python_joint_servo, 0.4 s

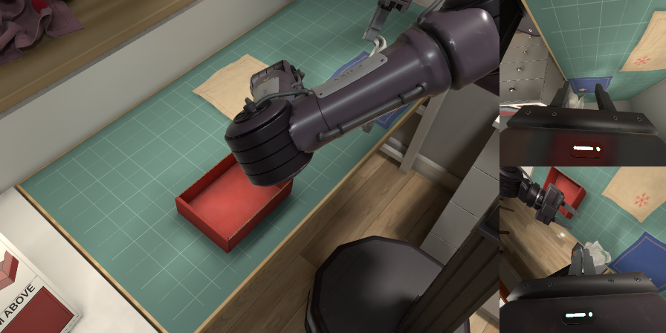R joints 63 56 -75 129 -67 -7 -64, 350 -63 326, 1 47 -88, 65 -67 -35, 3. L joints 48 56 -90 105 -36 0 24, 359 82 162, -1 -62 -78, 98 -14 10, 48. Torso joints 922. Base. Camera -25 783 979, 39 -47 -79, -74 -67 3
right.servo_j([1.098, 0.969, -1.301, 2.246, -1.168, -0.114, -1.123])
right.gripper.move(0.003)
left.servo_j([0.836, 0.975, -1.566, 1.841, -0.628, 0.006, 0.425])
left.gripper.move(0.048)
torso.move(0.922)
base.move(0.000, 0.000, 0.000)

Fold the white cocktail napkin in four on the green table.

right.servo_j([1.119, 0.976, -1.334, 2.246, -1.129, -0.102, -1.419])
right.gripper.move(0.000)
left.servo_j([0.800, 0.986, -1.545, 1.850, -0.589, 0.042, 0.490])
torso.move(0.921)
